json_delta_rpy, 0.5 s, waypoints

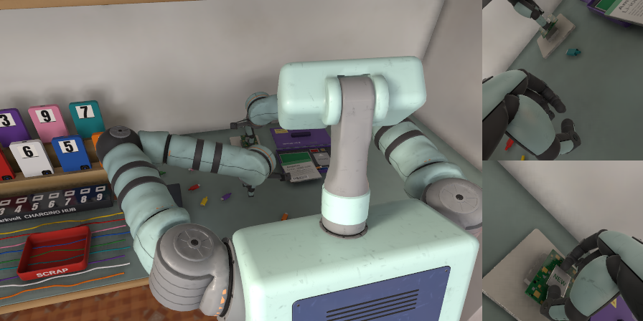R 694 -16 35, 0 0 -100, 100 -9 0, 13, tips 14 21 91, 15 56 92, 5 37 54. L 466 45 31, 0 0 -100, -100 0 0, 4, tips 14 -27 90, 15 -52 92, 5 -36 62. Base. Camera -173 228 683, 75 -19 -63, -23 -97 1

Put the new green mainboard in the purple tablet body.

{"right": {"position": {"x": -82.0, "y": -50.1, "z": 1.0}, "rotation": {"roll": 0.0, "pitch": 0.2, "yaw": 0.6}, "grip": 0.00, "thumb": {"thumb_x": 0.7, "thumb_y": 10.0, "thumb_z": -4.1}, "index": {"index_x": 1.6, "index_y": -10.7, "index_z": -4.6}, "middle": {"middle_x": 0.0, "middle_y": 0.8, "middle_z": -1.3}}, "left": {"position": {"x": -0.2, "y": -0.5, "z": 0.2}, "rotation": {"roll": 0.1, "pitch": 0.0, "yaw": 0.0}, "thumb": {"thumb_x": 0.1, "thumb_y": -0.1, "thumb_z": 0.0}, "index": {"index_x": 0.2, "index_y": 0.4, "index_z": -0.1}, "middle": {"middle_x": 0.0, "middle_y": -0.1, "middle_z": -0.4}}, "base": {"forward": 0.0, "left": 0.1, "turn_left": 0.0}}
